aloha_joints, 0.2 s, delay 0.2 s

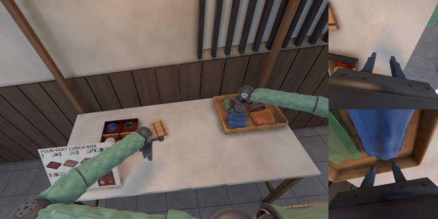R joints 67 33 -85 86 -95 64 -40, 839 -51 882, 1 36 -93, -100 0 -1, 44. L joints 91 84 -115 122 77 -70 -49, 551 503 942, 0 0 -100, -100 -1 0, 39. Torso joints 797. Base. Camera 46 353 1878, 67 4 -74, -6 -99 -10
[1.596, 1.462, -2.007, 2.130, 1.336, -1.216, -0.854, 0.36, 1.177, 0.572, -1.481, 1.501, -1.666, 1.124, -0.704, 0.40, 0.797, 0.000, 0.000, 0.000]

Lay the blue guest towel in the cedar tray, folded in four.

[1.596, 1.462, -2.008, 2.129, 1.336, -1.216, -0.855, 0.36, 1.169, 0.579, -1.469, 1.502, -1.645, 1.115, -0.719, 0.40, 0.797, 0.000, 0.000, -0.001]
